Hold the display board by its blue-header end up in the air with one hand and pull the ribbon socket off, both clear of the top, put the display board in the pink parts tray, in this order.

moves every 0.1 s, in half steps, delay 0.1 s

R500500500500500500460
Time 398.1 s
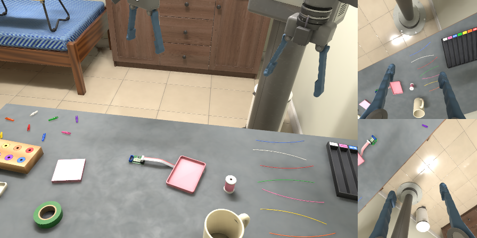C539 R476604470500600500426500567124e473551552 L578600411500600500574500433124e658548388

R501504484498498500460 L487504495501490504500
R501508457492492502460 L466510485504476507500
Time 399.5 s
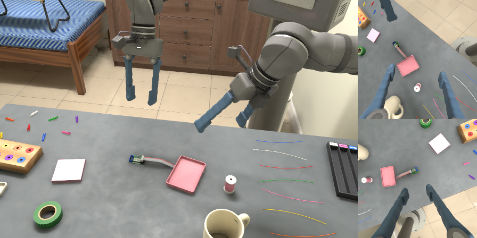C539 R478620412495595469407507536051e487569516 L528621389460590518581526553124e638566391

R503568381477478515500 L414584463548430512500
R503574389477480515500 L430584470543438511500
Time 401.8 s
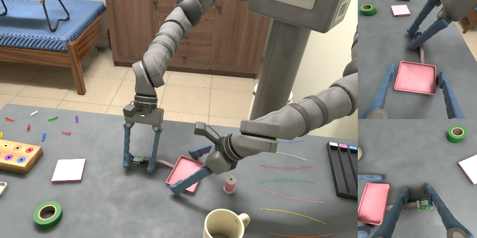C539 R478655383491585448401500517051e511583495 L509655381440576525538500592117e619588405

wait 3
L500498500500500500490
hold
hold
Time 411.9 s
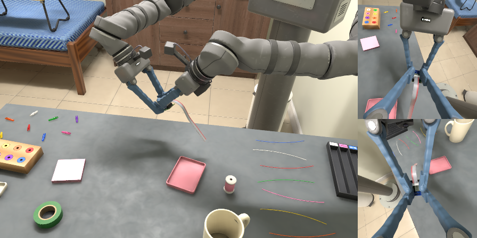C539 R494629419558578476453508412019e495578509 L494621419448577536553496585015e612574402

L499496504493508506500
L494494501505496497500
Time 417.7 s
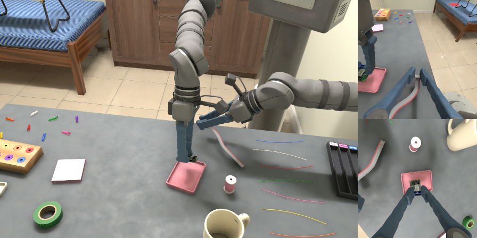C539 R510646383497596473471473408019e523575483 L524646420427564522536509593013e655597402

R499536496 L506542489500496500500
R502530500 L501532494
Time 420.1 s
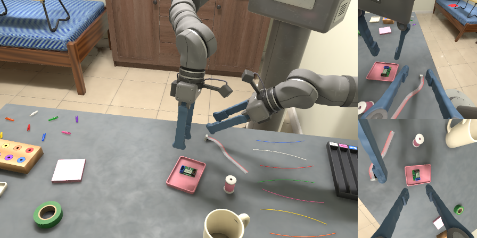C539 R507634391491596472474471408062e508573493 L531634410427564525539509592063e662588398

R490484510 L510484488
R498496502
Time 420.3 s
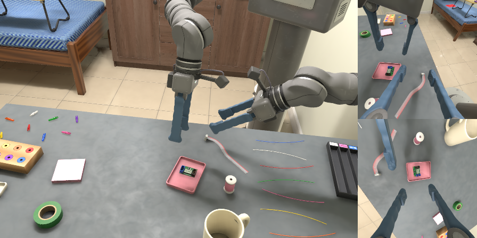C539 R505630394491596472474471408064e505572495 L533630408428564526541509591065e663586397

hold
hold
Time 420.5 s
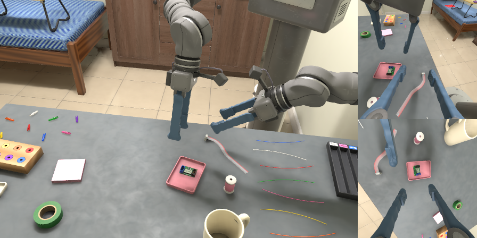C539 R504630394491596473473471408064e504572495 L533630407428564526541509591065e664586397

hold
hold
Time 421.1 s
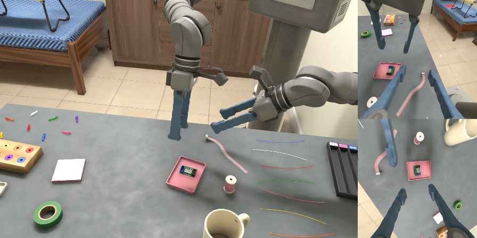C539 R505630394491596473474471408064e504572495 L533630407428564526541509591065e664586397

hold
hold
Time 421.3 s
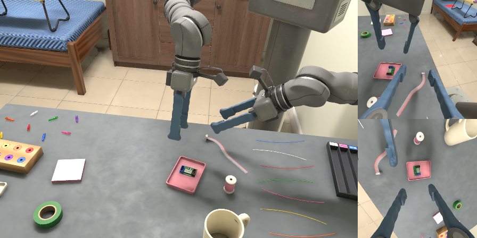C539 R505630394491596473474471408064e504572495 L533630407428564526541509591065e664586397

done
